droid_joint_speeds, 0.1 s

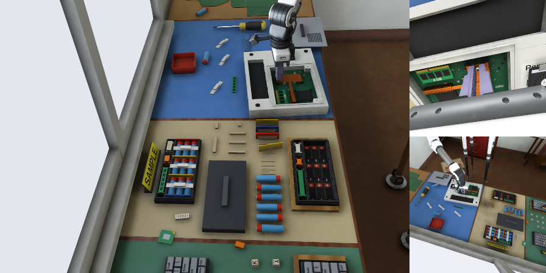R joints 46 99 -111 106 -87 67 -127, 719 31 803, 0 0 -100, 9 -100 0, 8. Torso joints 638. Base. Camera 813 1228 1679, 11 -71 -69, -99 -7 -8

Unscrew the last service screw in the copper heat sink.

[0.00, -0.01, 0.01, 0.05, -0.10, 0.02, -2.18, 1.00, 0.000, 0.000, 0.000, 0.00]
